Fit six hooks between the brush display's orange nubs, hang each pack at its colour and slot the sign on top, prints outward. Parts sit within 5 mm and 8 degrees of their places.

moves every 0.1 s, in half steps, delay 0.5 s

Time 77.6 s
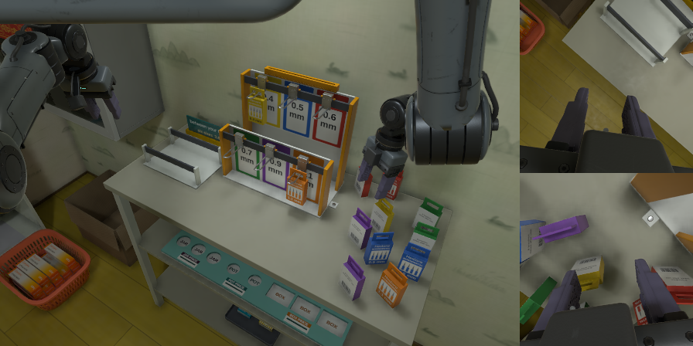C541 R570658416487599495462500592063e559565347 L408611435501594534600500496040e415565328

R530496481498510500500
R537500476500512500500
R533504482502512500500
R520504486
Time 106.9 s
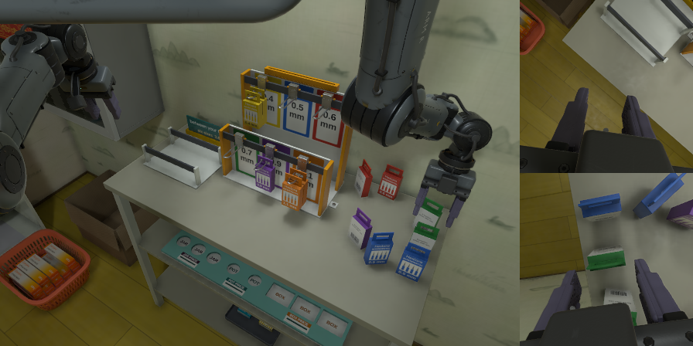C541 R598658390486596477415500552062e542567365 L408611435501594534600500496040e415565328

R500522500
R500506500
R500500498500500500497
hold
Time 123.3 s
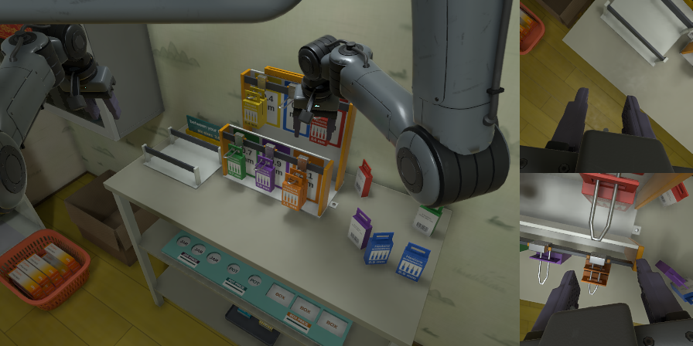C541 R531624428503597523599500488062e552565331 L408611435501594534600500496040e415565328

R535538474493422494500
R535538474493422494500
R537540474496422493500
R538540472498422493500
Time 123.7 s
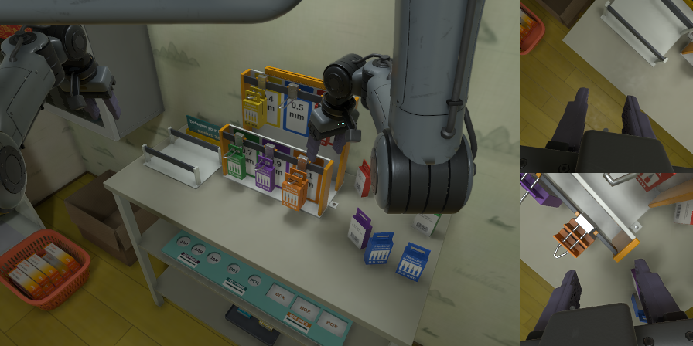C541 R537632419492599515589500546062e542566327 L408611435501594534600500496040e415565328

R541542467498424493500e577472507
R541542467500424494500e569470505
R542546465502426492500
R544546464502432492500
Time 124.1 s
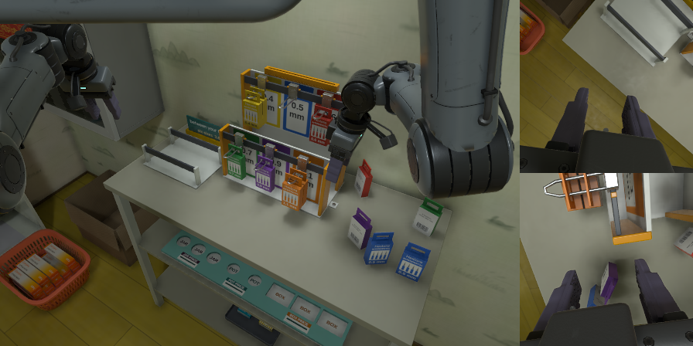C541 R545641413491600504546500589062e555565333 L408611435501594534600500496040e415565328

R539538469501446494500
R528528478503464497500
R514516485502482499500
hold
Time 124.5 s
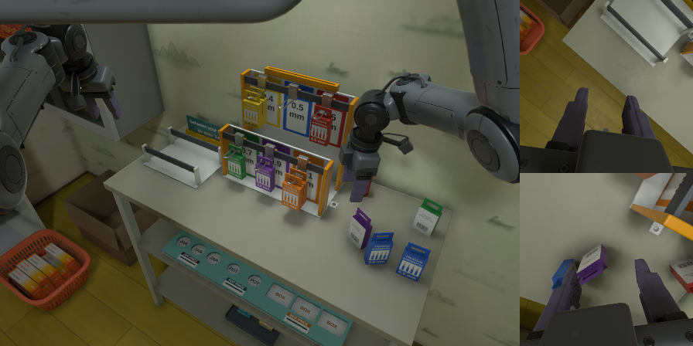C541 R554651406496600499488500599062e572559335 L408611435501594534600500496040e415565328

hold
R500500502
R500502502
R500516502
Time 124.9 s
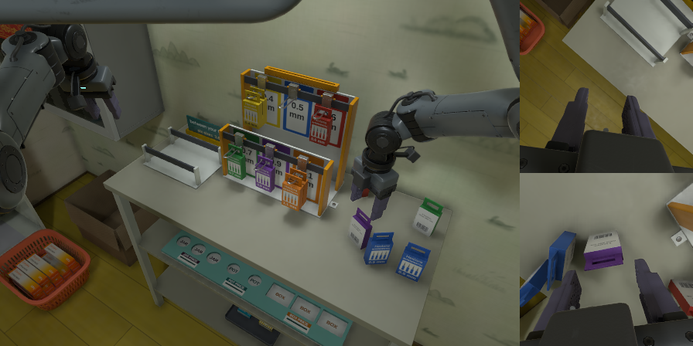C541 R562658400500600500454500589062e584552335 L408611435501594534600500496040e415565328

R498534501
R498550500
R498558501500502500497
R500554500500502500496
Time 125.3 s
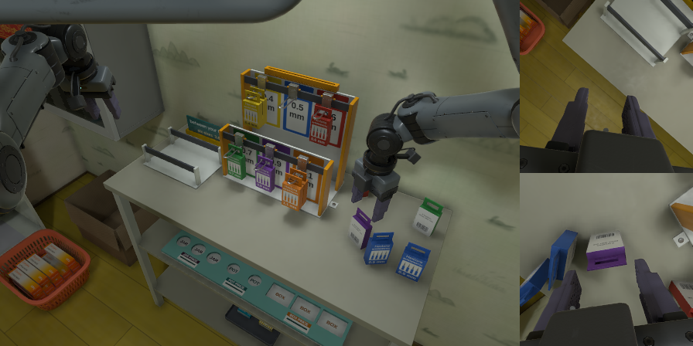C541 R562659399500600500453500588062e584551335 L408611435501594534600500496040e415565328

R500540500500500500500
R502520500
R500506500500500500497
hold
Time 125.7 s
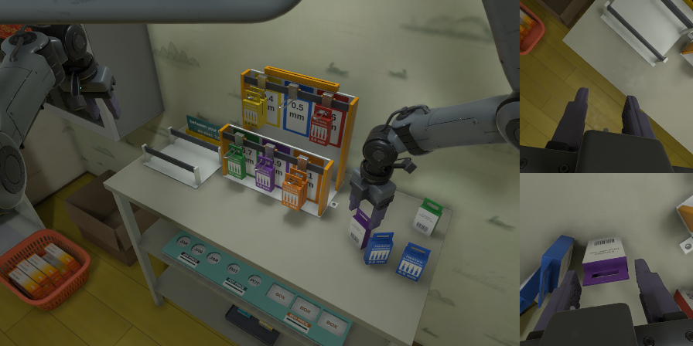C541 R562667400500600500453500589062e582553337 L408611435501594534600500496040e415565328

R500500500500500500497
hold
R500498500500500500497
hold
